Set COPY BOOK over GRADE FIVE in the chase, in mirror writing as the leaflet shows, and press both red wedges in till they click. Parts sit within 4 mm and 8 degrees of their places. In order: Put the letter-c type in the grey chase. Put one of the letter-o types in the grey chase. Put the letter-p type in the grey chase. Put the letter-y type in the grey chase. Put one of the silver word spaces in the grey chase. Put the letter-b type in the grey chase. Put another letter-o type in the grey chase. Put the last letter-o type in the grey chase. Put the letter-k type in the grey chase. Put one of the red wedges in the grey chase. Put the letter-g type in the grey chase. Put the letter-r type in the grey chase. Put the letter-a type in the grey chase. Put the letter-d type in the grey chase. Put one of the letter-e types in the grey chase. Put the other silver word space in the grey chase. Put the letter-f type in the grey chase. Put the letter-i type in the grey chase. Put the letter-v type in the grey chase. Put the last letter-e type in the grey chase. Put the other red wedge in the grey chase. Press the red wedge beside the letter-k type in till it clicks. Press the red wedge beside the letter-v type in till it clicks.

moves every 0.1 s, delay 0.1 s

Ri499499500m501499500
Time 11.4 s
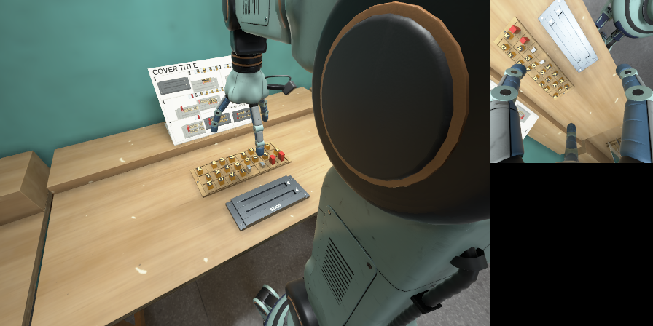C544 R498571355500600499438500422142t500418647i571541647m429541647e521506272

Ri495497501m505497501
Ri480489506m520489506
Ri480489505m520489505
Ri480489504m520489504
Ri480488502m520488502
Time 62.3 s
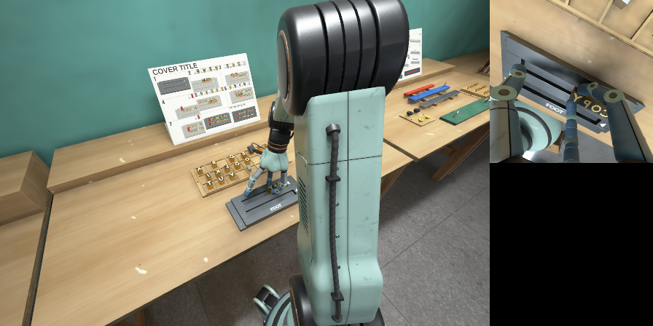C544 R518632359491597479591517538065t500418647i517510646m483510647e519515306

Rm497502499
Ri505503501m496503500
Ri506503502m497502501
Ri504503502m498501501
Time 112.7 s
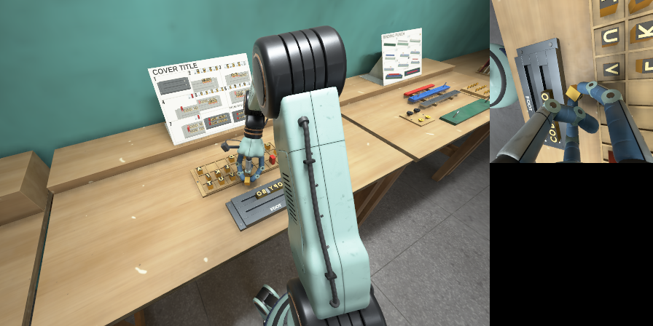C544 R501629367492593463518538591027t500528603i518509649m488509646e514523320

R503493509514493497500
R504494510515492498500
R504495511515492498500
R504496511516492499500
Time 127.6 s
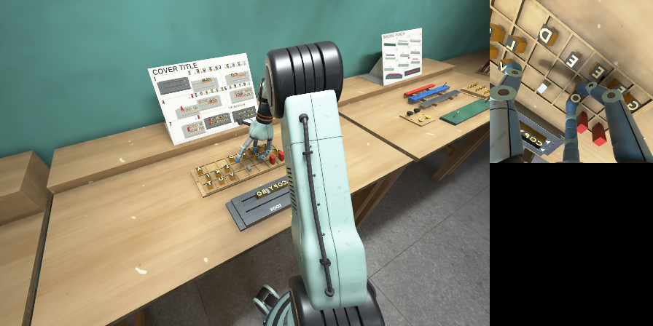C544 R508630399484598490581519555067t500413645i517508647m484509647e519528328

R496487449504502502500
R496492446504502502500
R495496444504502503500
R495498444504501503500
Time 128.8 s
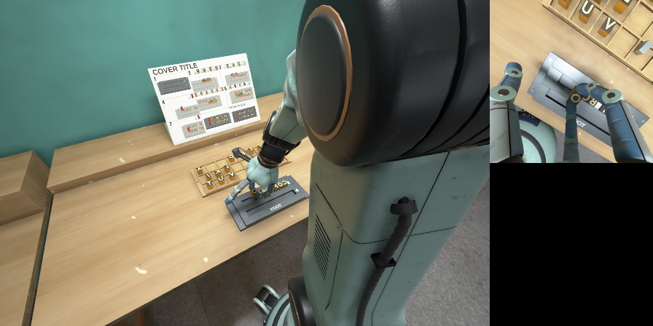C544 R504626349476597506583517553067t500413645i517508647m484509647e519507280

hold
R500505500501501501500
R500510501503503501500
R500510501
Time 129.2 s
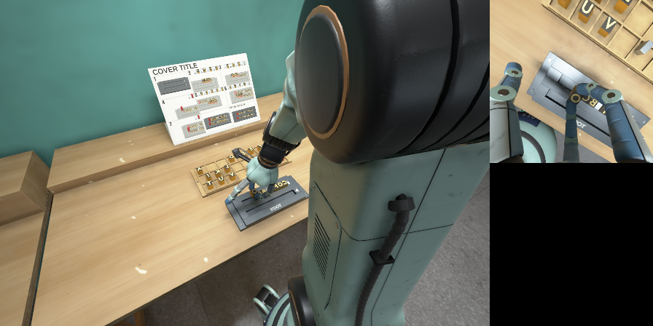C544 R503626349476597507583517552067t500413645i517508647m484509647e519507281

R500507500
R500505499
R501503499
R501501498
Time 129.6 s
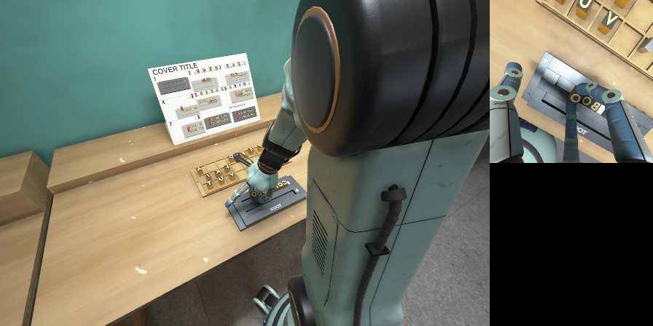C544 R503630349476597509585517551067t500413645i517508647m484509647e519508283

R502500498499500500500
R500501500495500498500
R499503502491500495500
R498504504488500494500
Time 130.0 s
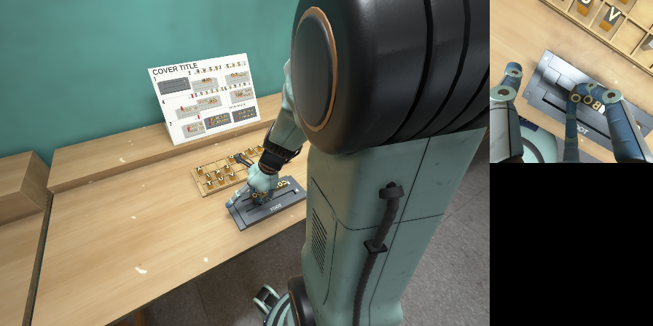C544 R504631349478597505585517550067t500413645i517508647m484509647e519508286

R499505505488500494500m501500500
R500504504492500495500m501499500
R501503503
R501502500500500500500i494499498m504499499
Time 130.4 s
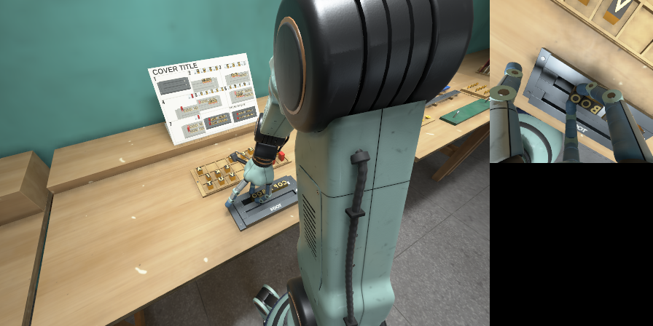C544 R504632350485598491586517548067t500413645i516508646m483509647e517510293

Ri496500499m504500499
Rm503501500
Ri496501499
Ri504502500m496502500
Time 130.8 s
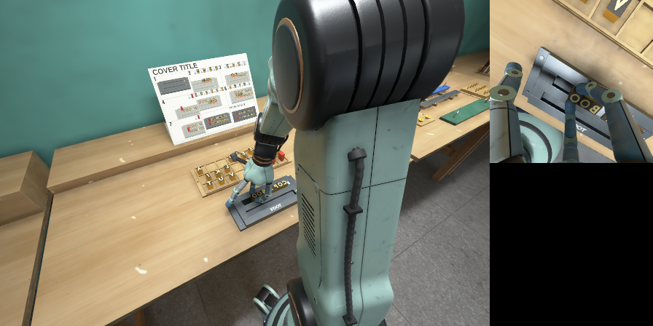C544 R504633351485599491586517548067t500413645i516508647m483507647e517510294

hold
Rm496502499
Ri503503499m496502499
Ri504503500m496503500
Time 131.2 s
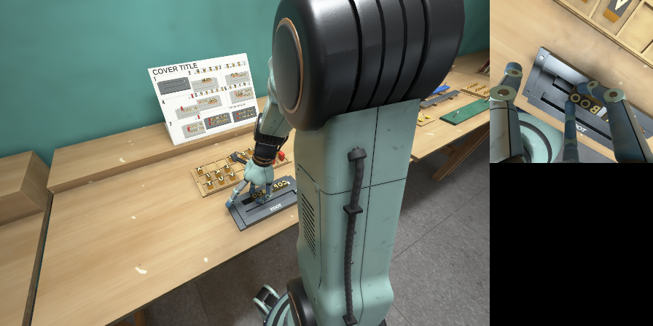C544 R504633351485599491586517548070t500413645i519508646m481508646e517510294

Ri504504500m494504501
Ri505504502m495503502
Rm498502502
Ri501501501m501501501
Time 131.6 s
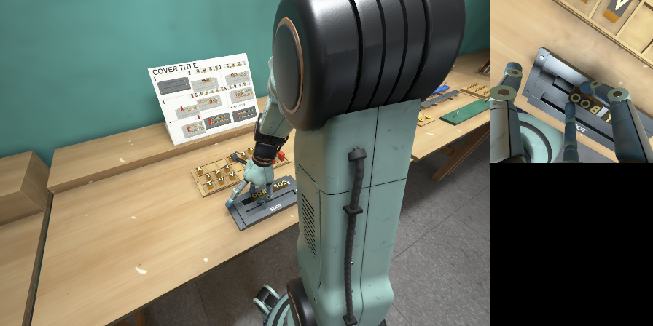C544 R504633351485599491586517548076t500413645i522512646m478510646e517510294

Ri499499501m503499501
Ri497497501m504499501
Rm504499501
hold
R499500500
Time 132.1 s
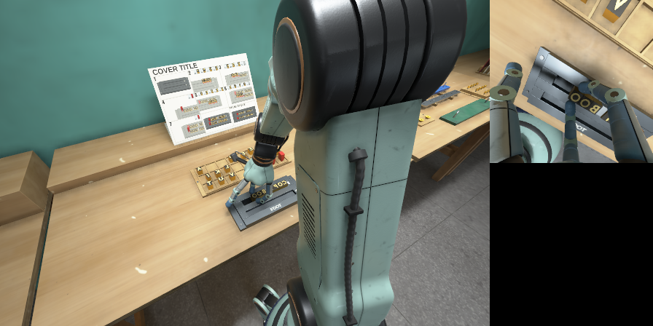C544 R504632351485599491586517548071t500413645i520509647m481509647e517510293

R499494501
R498485502500499500500i502502500m495502500
R493474507500497500500m496502499
R486469514500495501500
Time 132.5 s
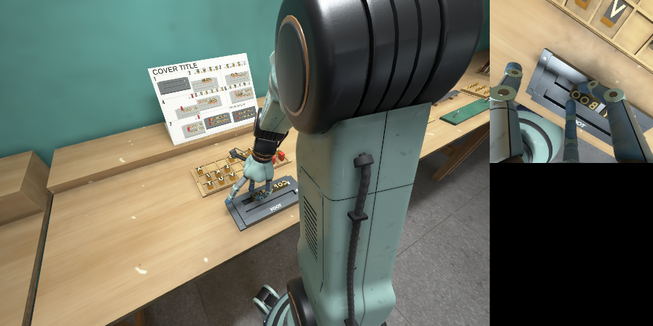C544 R503626352485599491585517549073t500413645i521510647m479510647e518509290

R477472523500494501500i501502500m499502500
R471479529499493500500
R468487532499493500500
R467495533500493501500
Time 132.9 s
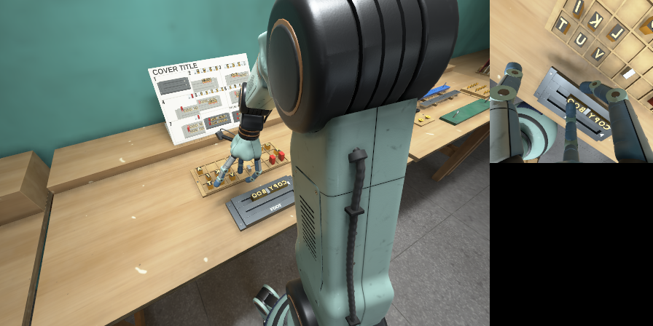C544 R493617362486598489581518556075t500413645i521511647m478512647e516510293

R466502533500493501500
R466508532500493501500
R469516527500493501500
R475522521501494501500
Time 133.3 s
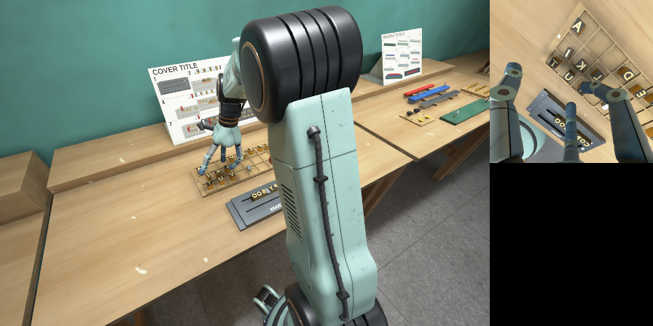C544 R477620377487598487573519566075t500413645i522512647m478512647e509519311

R484521512501496501500
R492517504500497501500
R497511501
R499506500
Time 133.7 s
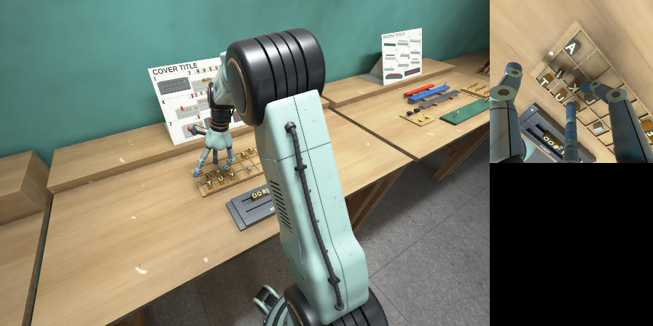C544 R472627380487598486570519569075t500413645i522512647m478512647e506523316

R500502499
R500501499
hold
hold
R498505499
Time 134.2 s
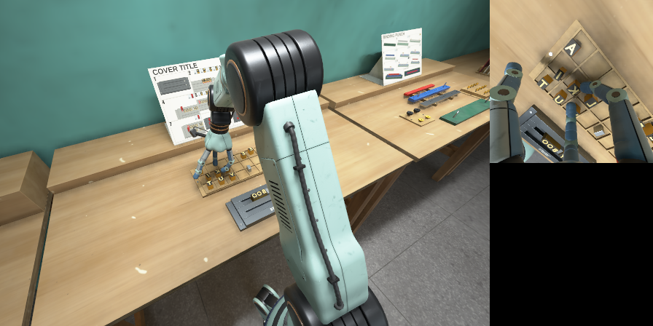C544 R472628380487598486570519569075t500413645i522512647m478512647e506524317

R497509497501499501500
R497511496
R497509497500500500500
R497506498
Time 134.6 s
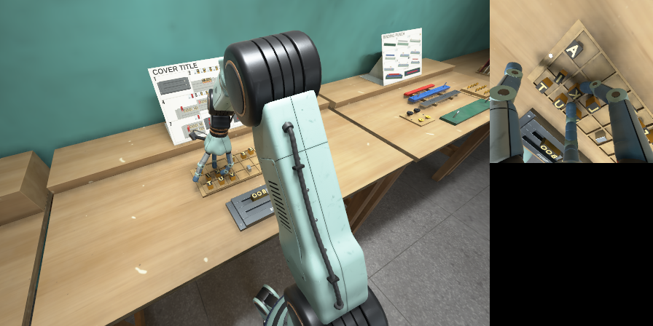C544 R471632379486598487569519570075t500413645i522512647m478512647e505524317

R498504499
hold
hold
hold
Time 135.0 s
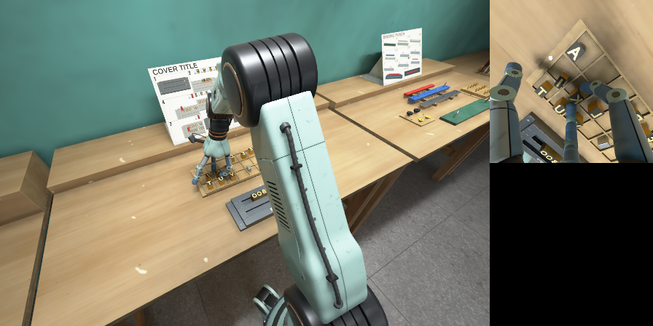C544 R470633378486598487569519569075t500413645i522512647m478512647e505525318

Ri495498500m504498500
hold
Ri495498500m504498500
Ri496498499m505497499
Ri495497499m505498500
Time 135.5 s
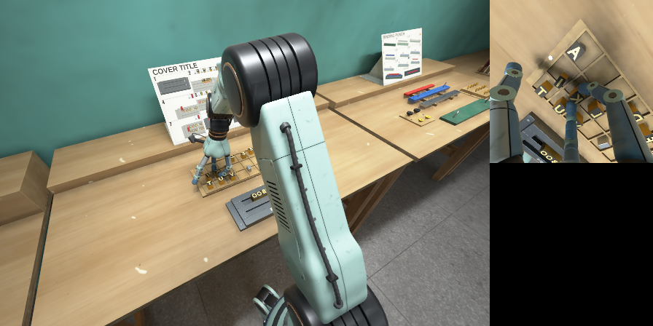C544 R470633378486598487569519569071t500413645i518510647m481511647e505525318

Ri494497498
Ri493497498m505499500
Ri492498497m507498498
Ri491499497m509498497
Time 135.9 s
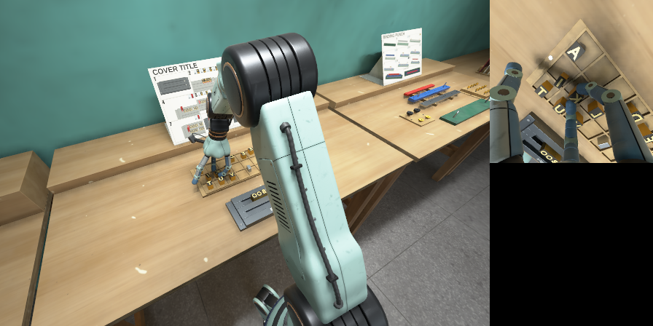C544 R470633378486598487569519569068t500413645i516508647m482509648e505525318

Ri490501496m510498496
hold
hold
R501491499
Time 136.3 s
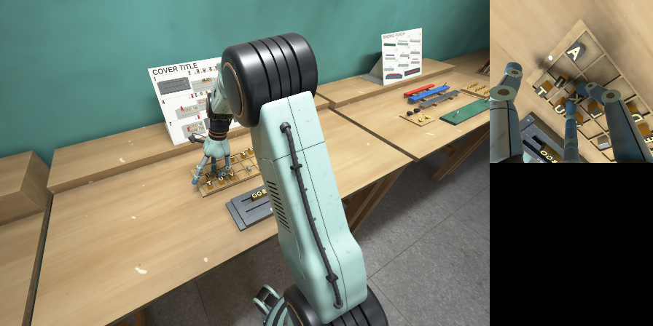C544 R470633378486598487569519569067t500413645i516508647m483509648e505525318

R504481496501501501500
R511473488502502501500
R520471478502502502500
R528476470503503502500
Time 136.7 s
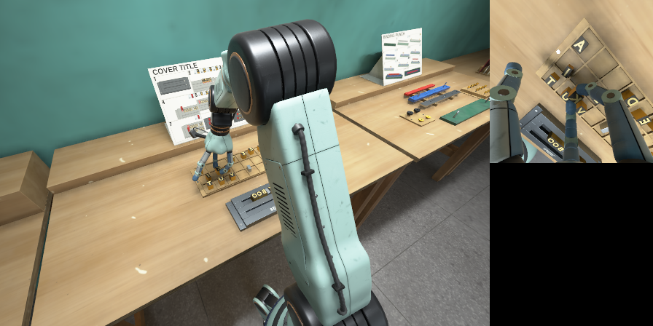C544 R475623373484598489571519568068t500413645i516508647m482509648e509518308

R534484465503503502500
R535492463503503502500
R535498462503503502500
R534505463503503501500
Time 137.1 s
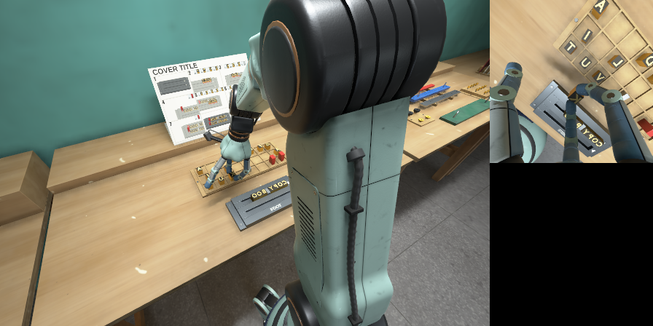C544 R490619358480598496573518566068t500413645i516508647m482509648e517509289

R531510467503503501500
R521514477
R511514488501501500500
R505511496
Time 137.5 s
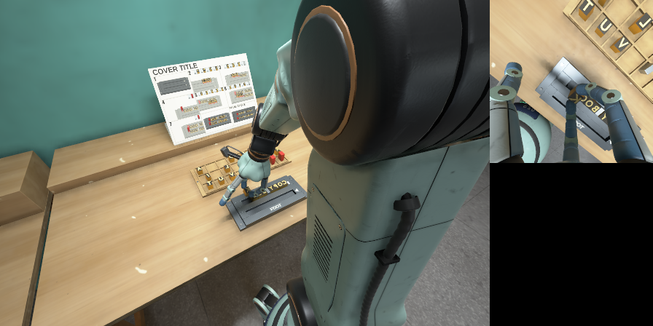C544 R499624348478598500575517564068t500413645i516508647m482509648e519507281

R502505499
R500502500
hold
hold
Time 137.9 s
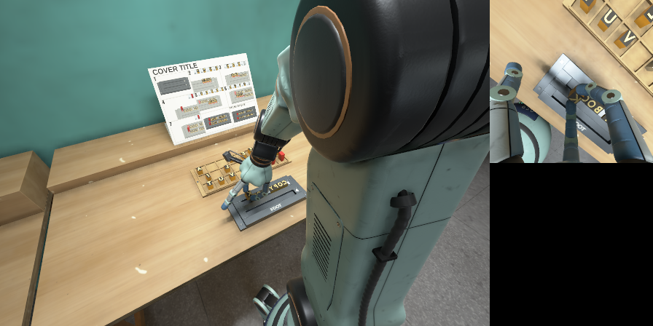C544 R499625347478598500575517564068t500413645i516508647m482509648e519507281

hold
R500505500
R500510500501500499500
R500510500
R500507500
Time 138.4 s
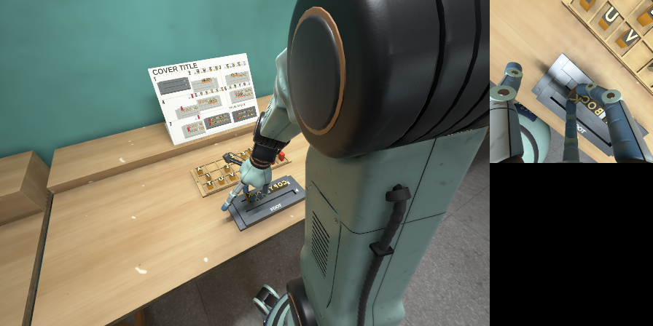C544 R499628347479598501575516564068t500413645i516508647m482509648e519508283

R500504500
R500503500
R501502498
R502501497
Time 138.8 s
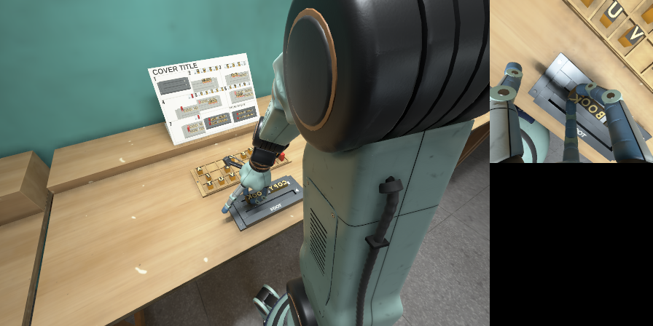C544 R499630347479598501575515564068t500413645i516508647m482509648e518508284

R501501499496500498500
R499502502490501495500m503499498
R498504505487500494500i492500497m504498497
R499505505488500494500m505498497
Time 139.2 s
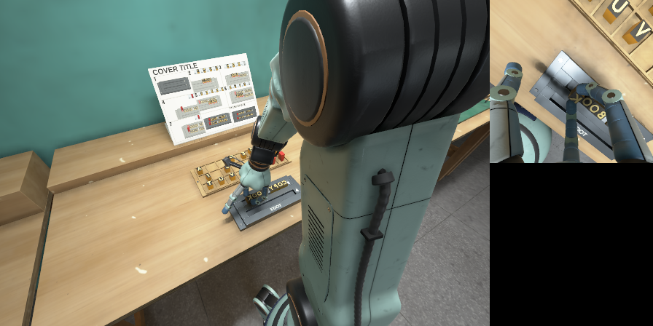C544 R500630347482598495576517563068t500413645i516508647m483510648e518509288

R500505504492500495500i493500498m508497497
R501503502497500498500m509497497
R501502500m509498497
hold
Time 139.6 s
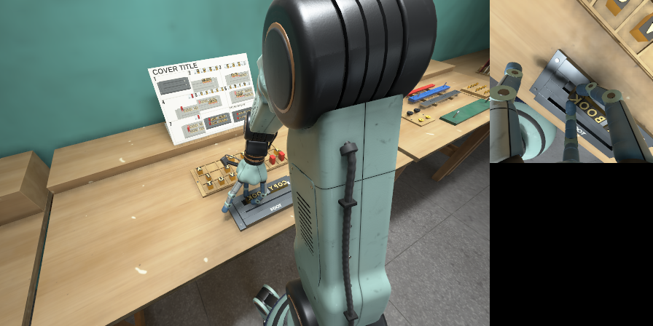C544 R500632348489598483577520561068t500413645i516508646m482509647e516511296

hold
Ri503502499m496502500
Rm496502499
Ri503502499
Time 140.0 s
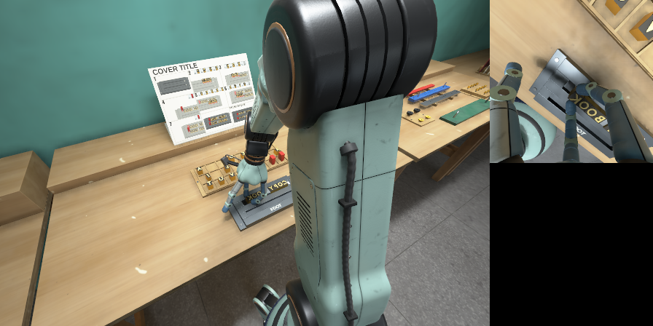C544 R500632348489598483577519561070t500413645i517509646m481510647e516511296

Ri504503500m496503500
Ri505504501m498501501
Ri507505502m500500501
Rm502499501
